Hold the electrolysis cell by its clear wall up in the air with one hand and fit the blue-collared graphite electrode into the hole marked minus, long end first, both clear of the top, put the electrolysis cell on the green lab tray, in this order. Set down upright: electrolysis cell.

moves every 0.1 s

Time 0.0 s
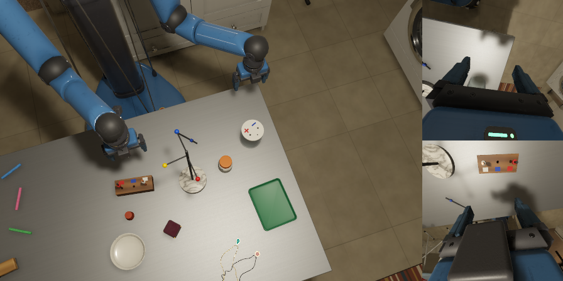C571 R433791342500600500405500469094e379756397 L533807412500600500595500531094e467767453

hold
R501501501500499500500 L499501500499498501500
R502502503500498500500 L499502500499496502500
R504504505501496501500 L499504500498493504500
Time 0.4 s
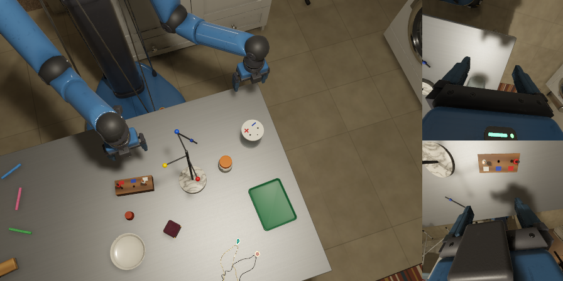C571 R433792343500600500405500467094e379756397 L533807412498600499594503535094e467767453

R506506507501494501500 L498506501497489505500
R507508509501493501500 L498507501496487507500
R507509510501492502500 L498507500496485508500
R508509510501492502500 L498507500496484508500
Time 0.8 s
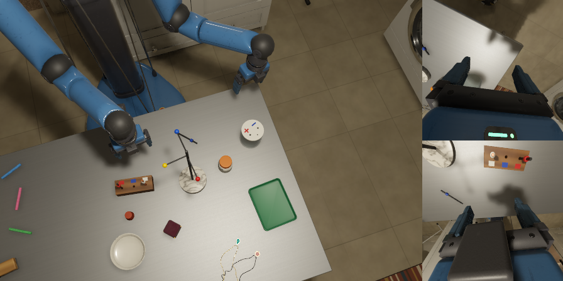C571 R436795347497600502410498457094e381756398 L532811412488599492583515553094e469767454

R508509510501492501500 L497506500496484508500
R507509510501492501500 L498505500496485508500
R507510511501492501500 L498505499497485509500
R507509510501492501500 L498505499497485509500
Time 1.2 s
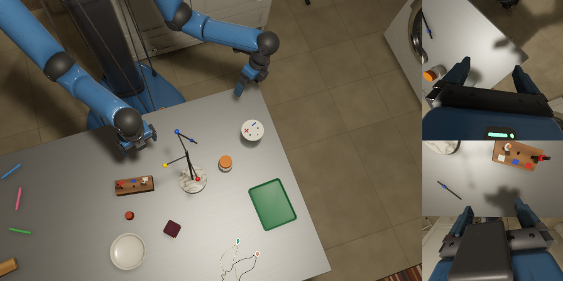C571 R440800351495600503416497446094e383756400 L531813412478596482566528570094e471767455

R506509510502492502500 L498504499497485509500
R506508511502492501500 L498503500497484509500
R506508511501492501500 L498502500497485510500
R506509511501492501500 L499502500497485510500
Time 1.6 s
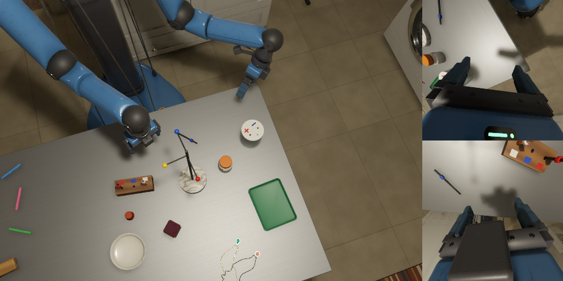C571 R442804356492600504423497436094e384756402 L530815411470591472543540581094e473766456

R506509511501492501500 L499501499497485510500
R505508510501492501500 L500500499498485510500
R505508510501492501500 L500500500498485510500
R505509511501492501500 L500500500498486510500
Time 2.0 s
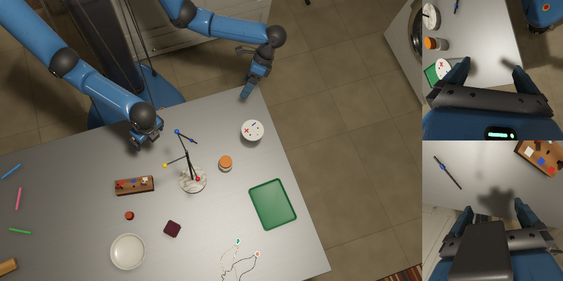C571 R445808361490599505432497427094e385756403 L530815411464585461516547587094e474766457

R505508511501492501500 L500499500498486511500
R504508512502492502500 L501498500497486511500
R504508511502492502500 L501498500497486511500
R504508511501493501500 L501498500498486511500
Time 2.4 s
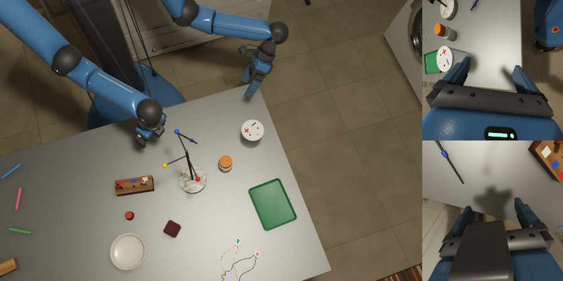C571 R447811365486599506442497419094e387755405 L530815411460576449489551585094e476766459

R505508511501493501500 L502498500499486511500
R504508511501492501500 L502497501498486512500
R503508511501492501500 L502496501498487512500
R503508512502492501500 L503496501498487512500
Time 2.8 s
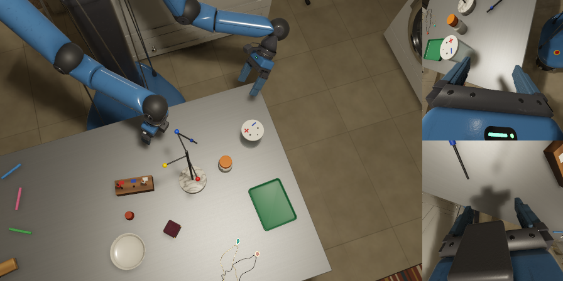C571 R448815371484599506452497412094e388755407 L531813411458567439462548579094e477765460

R503508512502492501500 L504495501498487512500
R503507511501492501500 L504495502498487513500
R503508511501493501500 L504495502498488513500
R502508511502493501500 L504495502498488513500
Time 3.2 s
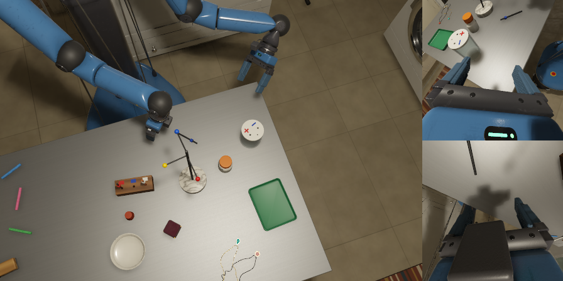C571 R450819375482598506462498407094e390755409 L533811412459557429439541568094e479765462

R502507512502492501500 L505495503497488513500
R502507511501493501500 L505495503497489512500
R502506509501494501500 L504495503498490511500
R501505508501495501500 L504495502499492509500
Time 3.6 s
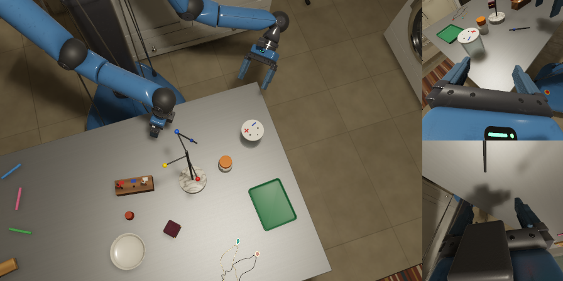C571 R451822380479598506472500404094e391755410 L535809413462547420422530555094e480765464

R501503506501496500500 L503497501499495507500
R500502503500498500500 L502498501499497504500
hold
hold
hold
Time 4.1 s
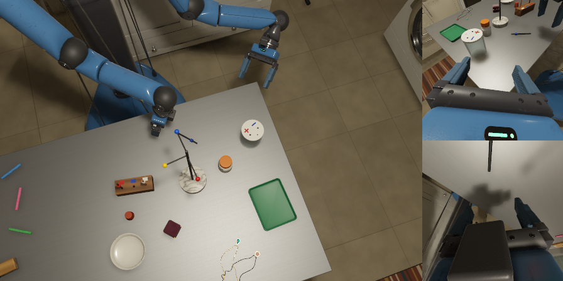C571 R451823381479598505475500403094e391755411 L536808414463544418418527551094e480764464

B501503498
B503511493
B505521486
B508531479
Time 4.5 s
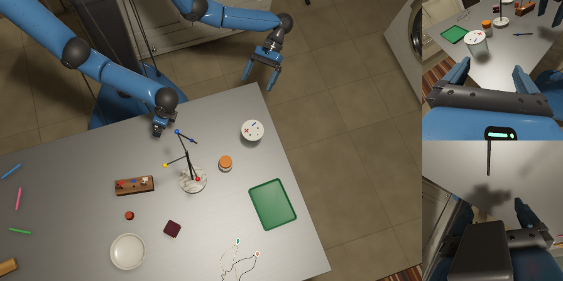C571 R454822380480598506472500404094e395755411 L540808410461544420420527554094e485764462

B510539474
B512546470
B514550466
L500500500 B515553464
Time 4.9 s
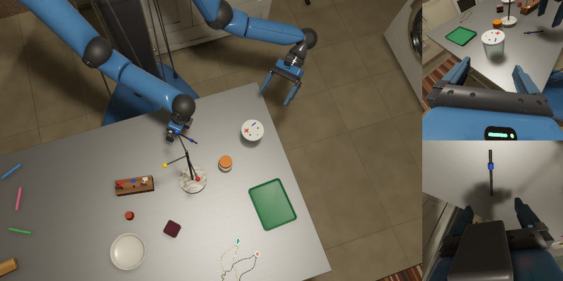C571 R468823375480598508463500407094e410755412 L556808396453544424426527562094e504764455

B514553464
B513550466
B513546469
B511540473
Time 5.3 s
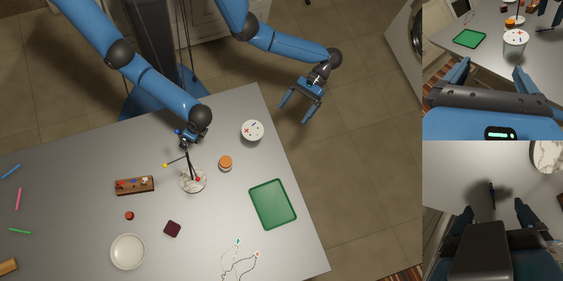C571 R480823368481598510454500411094e427755411 L571809380445544429432526569094e525764443

B508532478
B506523484
B503513491
hold
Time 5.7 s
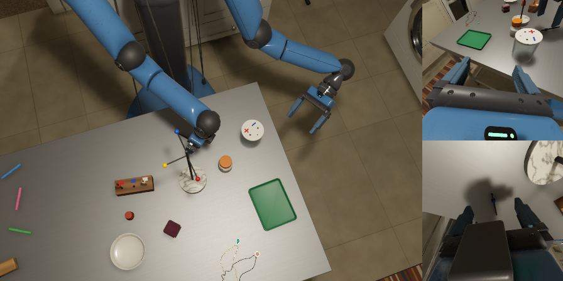C571 R485823364481598511450500413094e435755409 L576809373442544431435526572094e535764437

hold
hold
hold
hold
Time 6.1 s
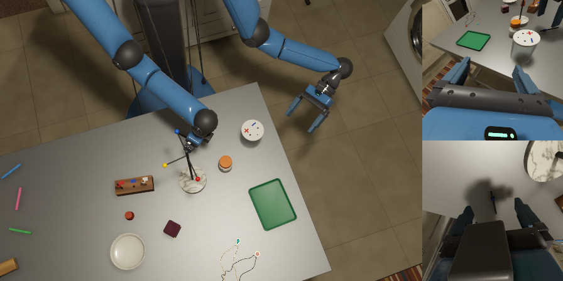C571 R484823365481598511450500413094e435755410 L575808374442544431435527571094e535764437

hold
hold
hold
hold
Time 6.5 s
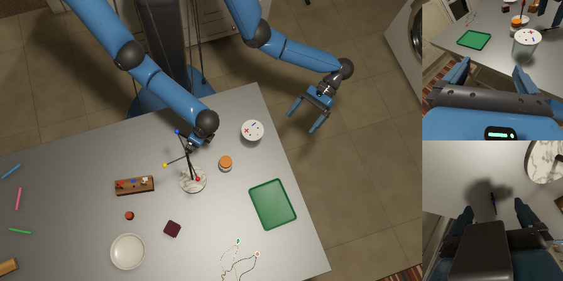C571 R485823365481598511450500413094e435755410 L576809373442544431435527571094e535764437

hold
L492502503500498502500
L483505506500496505500
L473508509501494509500
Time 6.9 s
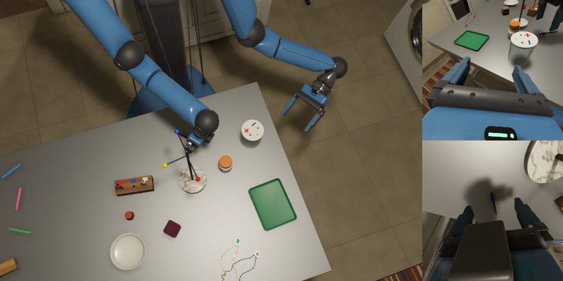C571 R485823365481598511450500413094e435755410 L570810375443541429431523569094e531766439

L465510512501493511500
L457511514500491512500
L454511514500490513500
L457510512501491513500
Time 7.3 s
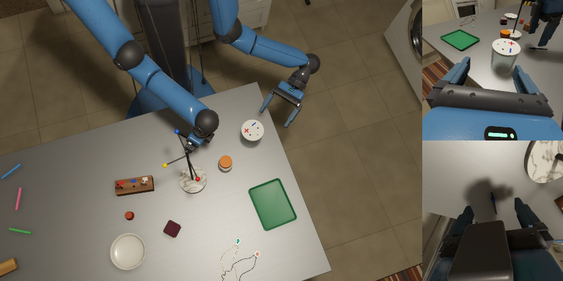C571 R484823365481598511450500413094e435755410 L552815381446532422419508558094e512770445

L464508509501492511500
L475507501500495507500
L484506493
L493503493
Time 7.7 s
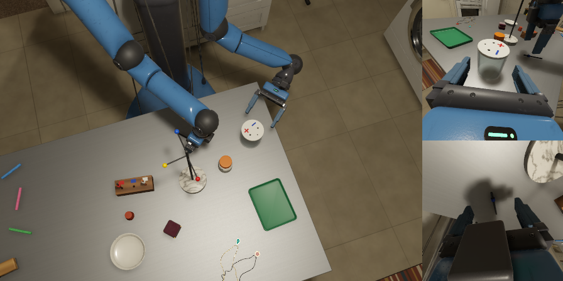C571 R484823365481598511450500413094e435755410 L542818380449527419415500553094e501770448

L498501498
hold
hold
hold
R500504500500500500460 L498502495
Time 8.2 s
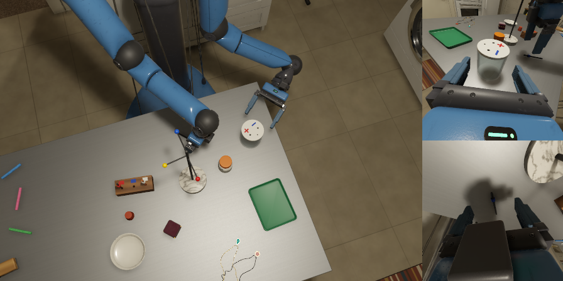C571 R484823365481598511450500413094e435755410 L541818380449527419416501553094e501770448

R501508499500500500460 L495505489501500500500
R502513499500500500460 L490508482
R501518499 L486510477
R500520499500501500460 L485509475500499501500
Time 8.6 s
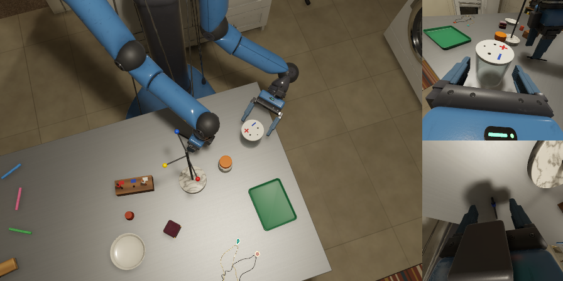C571 R485829365481598511450500413065e436753408 L537821373448528419416500554094e501770448

R500518500500501500471 L485508477
R500514500 L488506482
R500509500 L492504488
R501505500 L495502493
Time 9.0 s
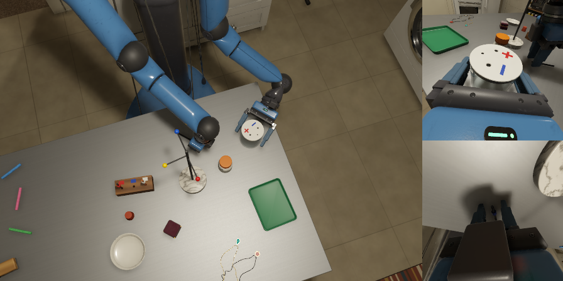C571 R485835364481597511449500414036e439751406 L533824365449528419415499553094e501770448

R500503500 L498500497
L499500499
hold
hold
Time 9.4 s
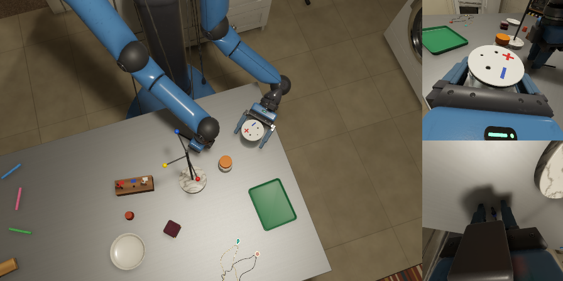C571 R485836364481598511449500414036e439751406 L532824363449528419415499553094e501770448

R500500501
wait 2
R500500500500500500464 L500499500500500500460
L500499500500500500460
L500500500500500500460
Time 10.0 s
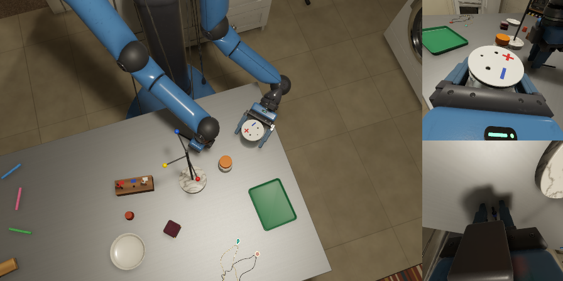C571 R485836364481598511449500414022e439751406 L532824363449528419415499553084e501770448

L500500500500500500460
L500500500500500500490
L500500500500500500490
L500500500500500500490
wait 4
R500492499500500499500 L500492500
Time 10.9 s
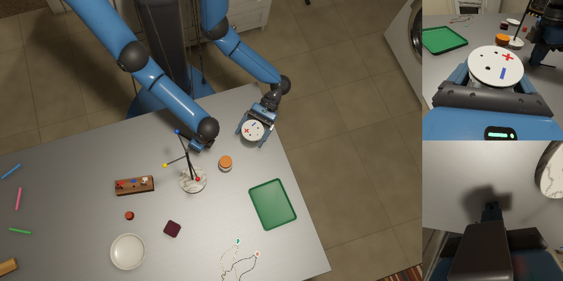C571 R485836364481598511449500414004e439751406 L532824363449528419415499553084e501770448

R501485498501499497500 L498484500500501500500
R502486495501499492500 L493481501500503500500
R502491494501498488500 L489483502499505500500
R504494498499497484500 L487487502499507500500
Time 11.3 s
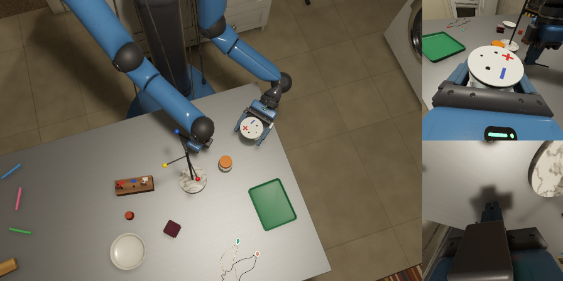C571 R486831363492599512451507413004e433755408 L529817364446528421417499556084e499770450

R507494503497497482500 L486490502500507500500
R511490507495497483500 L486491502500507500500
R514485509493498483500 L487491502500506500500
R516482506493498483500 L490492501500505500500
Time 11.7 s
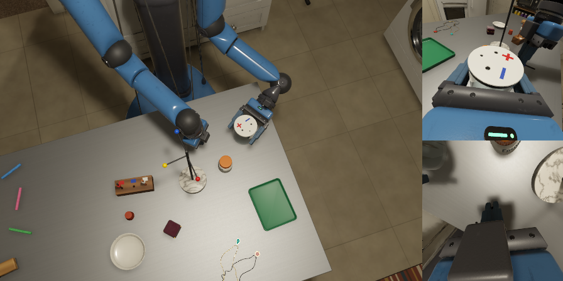C571 R490826365518598505458512410004e422763417 L523813364438528427424500564084e498770451

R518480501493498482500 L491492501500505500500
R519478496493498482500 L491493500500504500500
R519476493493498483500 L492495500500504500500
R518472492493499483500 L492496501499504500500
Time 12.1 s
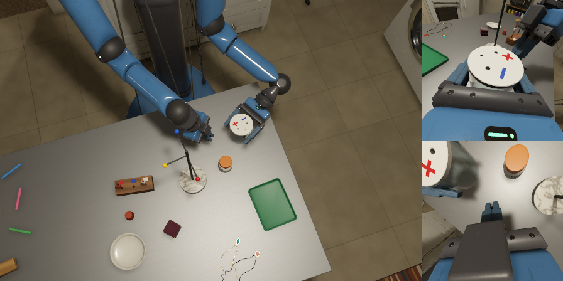C571 R499816364543590496464513408004e416766422 L519811365433528431428500569084e498770451

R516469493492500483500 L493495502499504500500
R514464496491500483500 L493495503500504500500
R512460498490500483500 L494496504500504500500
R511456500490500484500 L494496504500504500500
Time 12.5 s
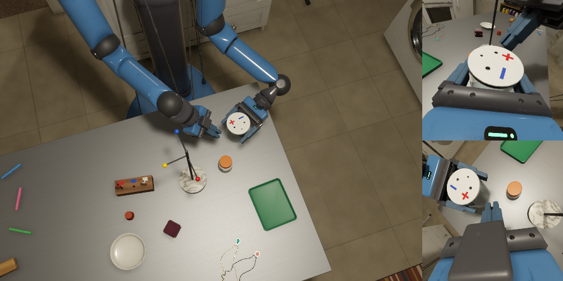C571 R504803362562577486467510406004e411768427 L517809365430528435432500573084e498770452

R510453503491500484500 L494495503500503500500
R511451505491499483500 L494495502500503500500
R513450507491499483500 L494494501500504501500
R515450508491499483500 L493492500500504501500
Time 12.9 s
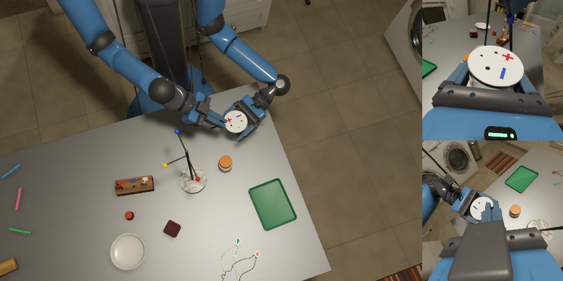C571 R510779363581554476469504405004e407769431 L514807366426528439436500577084e498770452

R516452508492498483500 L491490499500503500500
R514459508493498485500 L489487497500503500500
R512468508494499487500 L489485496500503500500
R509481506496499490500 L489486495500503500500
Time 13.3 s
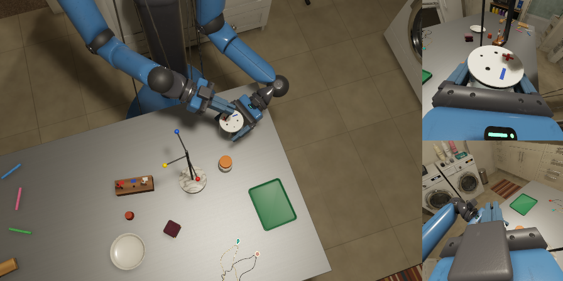C571 R516761367591531473472500404004e407769433 L509801365423528443440499580084e497770453

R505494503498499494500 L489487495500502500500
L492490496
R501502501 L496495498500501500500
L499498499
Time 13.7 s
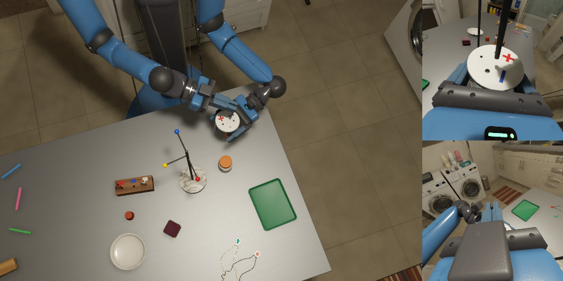C571 R518759368593526473472500404004e406769433 L506798364422528444442499581084e497770454

hold
hold
hold
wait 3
R500499500499500497500 L500500501501500498500
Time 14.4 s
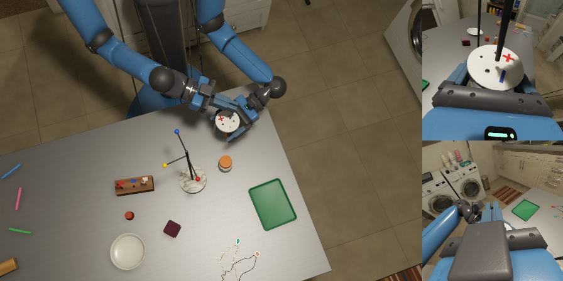C571 R518760368593526473473500404004e406769433 L506797363421528445442499582084e497770453

R500499500499500495500 L501501501502500497500
R500500500499500494500 L502502501502500496500
R500500500498500494500 L502502501503500495500
R500500500499500495500 L501501501503500496500
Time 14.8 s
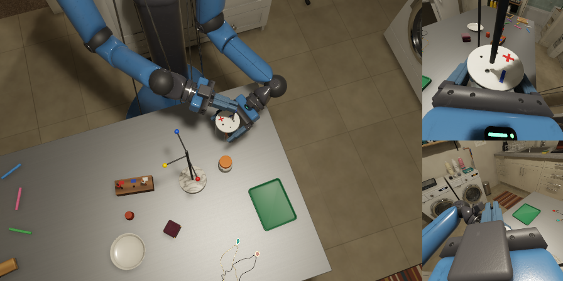C571 R518760368595518473473500404004e404770435 L506798364423535446442500582084e497770454

R500500500499501496500 L501500501
L500500501500500499500
hold
hold
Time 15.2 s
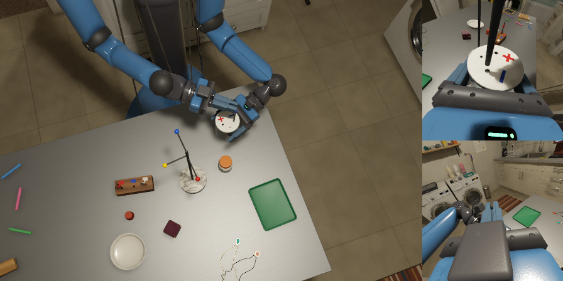C571 R518760368595514472472500404004e404770435 L506799364424537446442500582084e497770454

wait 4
R500502501500499501500
R500504502
R500506501500500501500
R500506501
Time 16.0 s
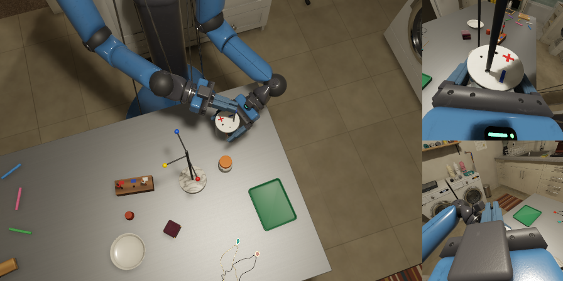C571 R518761368595515473472500404004e404770435 L506799364424537446442500582084e497770454

R500504501
R500503500
R500502500
R500502500
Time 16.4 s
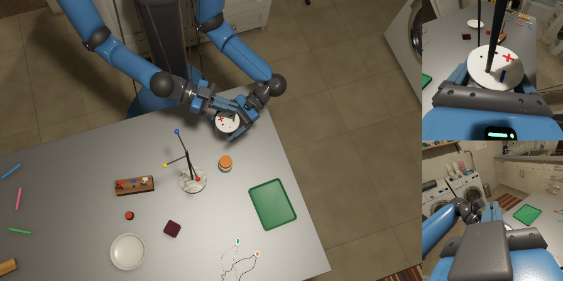C571 R518763368595515473472500404004e403770436 L506799364424537446442500582084e497770454

hold
hold
hold
R500505500
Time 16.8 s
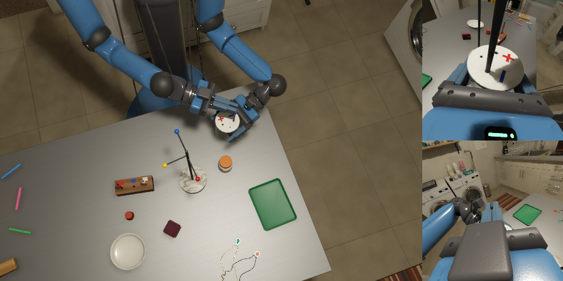C571 R518763368595515473472500404004e403770436 L506799364424537446442500582084e497770454

R499511500
R499517500
R500521500
R500522500
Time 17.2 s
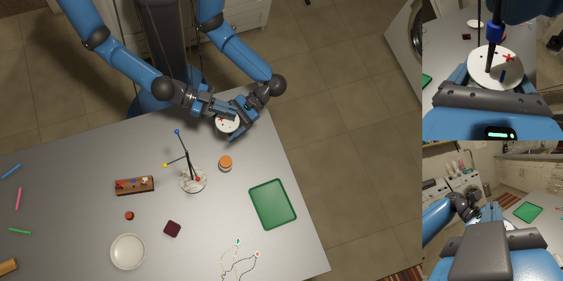C571 R518770368595515473472500404005e403770436 L506799364424537446442500582084e497770454

R499522501
R499518501
R500514500
R500510500
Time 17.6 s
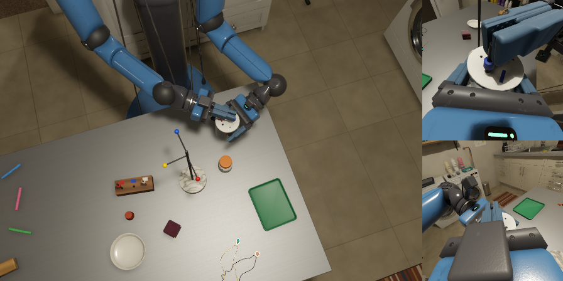C571 R518779368595515473472500404005e402770437 L506799364424537446442500582084e497770454

R500506500
hold
hold
hold
R500501500
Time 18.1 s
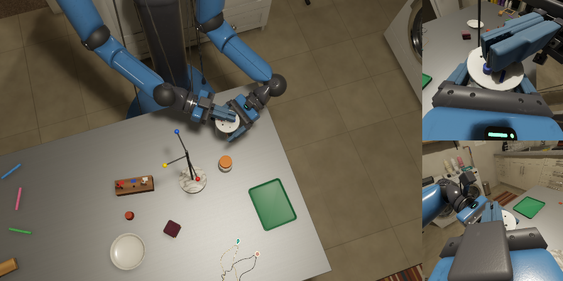C571 R518780368595515473472500404004e402770437 L506799364424537446442500582084e497770454

R500502500
R500503500
hold
hold
hold
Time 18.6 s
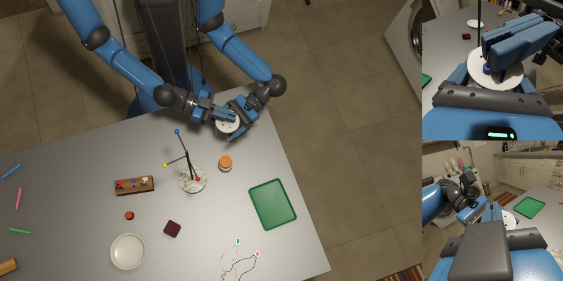C571 R518781368595515473472500404004e402770437 L506799364424537447442500582084e497770454

R500502501500500500531
hold
hold
hold
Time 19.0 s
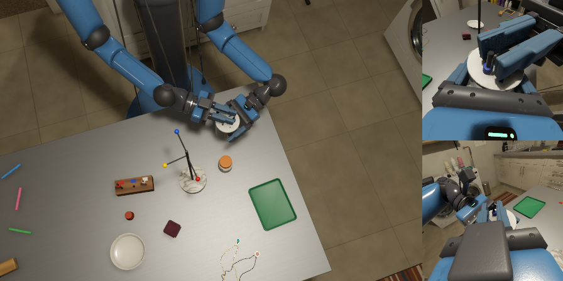C571 R518781368595515473472500404027e402770437 L506799364424537446442500582084e497770454

R500500500
hold
R496497501
R489492503
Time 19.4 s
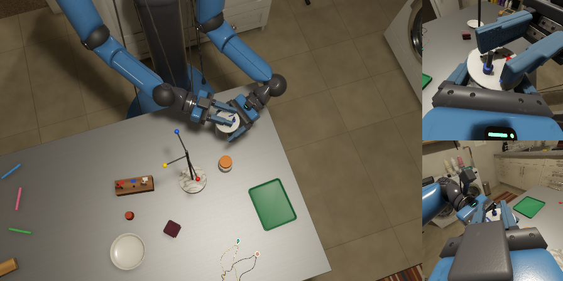C571 R517780368595515473473500404035e402770437 L506799364424537446442500582084e497770454

R481487506
R473482508
R477484507
R489492504
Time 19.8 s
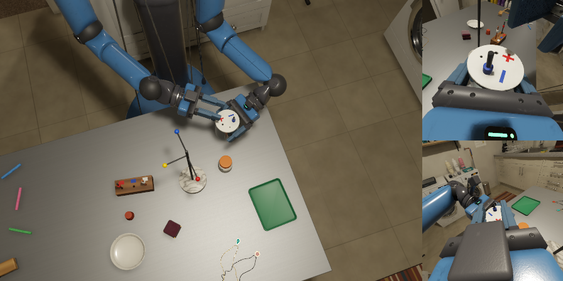C571 R507774371595515473472500404035e395770443 L506799364424537446442500582084e497770454

hold
hold
hold
hold
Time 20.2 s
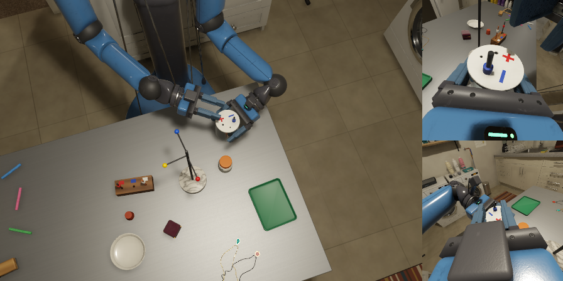C571 R508774371595515473472500404035e395770443 L507799364424537446442500582084e497770454

R499499501 L508500495500498500500
R498499501 L517501489501495500500
R498499501 L527502483501492500500
R498500500 L535504479500489500500
